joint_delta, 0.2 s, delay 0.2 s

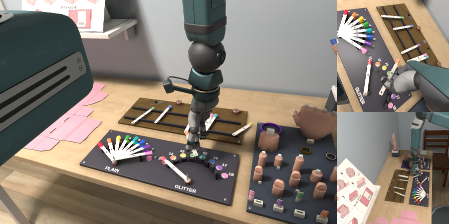R joints 23 67 109 6 -42, 375 -148 861, -59 -19 -78, 73 27 -62, 0, tips 44 49 117, 21 46 120, 5 40 63. Torso joints 863. Base. Camera -45 -256 1273, 76 33 -56, 34 -93 -9

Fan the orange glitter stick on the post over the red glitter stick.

R500518553449391500t498500501m500500500 B500500500
